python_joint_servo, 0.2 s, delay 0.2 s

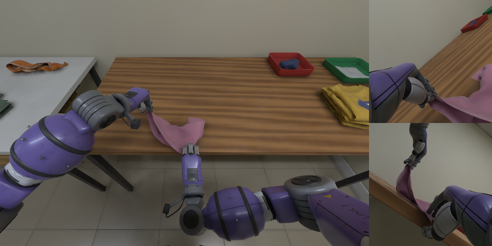R joints 62 24 -108 103 -58 -98 108, 419 -12 -5, 79 0 -62, 62 0 79, 29, tips 15 26 124, 21 70 126, 4 69 125, -13 67 122. L joints 53 42 -35 122 24 -63 33, 537 134 117, 29 -9 -95, -91 29 -31, 0, tips 13 -49 123, 22 -51 126, 2 -50 125, -11 -43 119. Torso joints 412. Base. Head 0 52. Camera 168 0 506, 62 0 -78, 0 -100 0
right.servo_j([1.089, 0.413, -1.881, 1.803, -1.021, -1.716, 1.883])
right.gripper.move(0.029)
right.move_thumb(0.015, 0.026, 0.124)
right.move_index(0.021, 0.070, 0.126)
right.move_middle(0.004, 0.069, 0.125)
right.move_ring(-0.013, 0.067, 0.122)
left.servo_j([0.919, 0.741, -0.603, 2.124, 0.415, -1.106, 0.583])
left.gripper.move(0.000)
left.move_thumb(0.013, -0.049, 0.123)
left.move_index(0.022, -0.051, 0.126)
left.move_middle(0.002, -0.050, 0.125)
left.move_ring(-0.011, -0.043, 0.119)
torso.move(0.412)
base.move(0.000, 0.000, 0.000)
head.move(0.000, 0.902)

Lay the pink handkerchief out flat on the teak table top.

right.servo_j([1.088, 0.417, -1.880, 1.822, -1.025, -1.724, 1.870])
right.gripper.move(0.016)
right.move_thumb(0.015, 0.030, 0.125)
right.move_index(0.021, 0.060, 0.125)
right.move_middle(0.004, 0.061, 0.125)
right.move_ring(-0.013, 0.058, 0.122)
left.move_thumb(0.021, -0.087, 0.097)
left.move_index(0.017, -0.022, 0.110)
left.move_middle(0.005, -0.037, 0.118)
head.move(-0.002, 0.902)
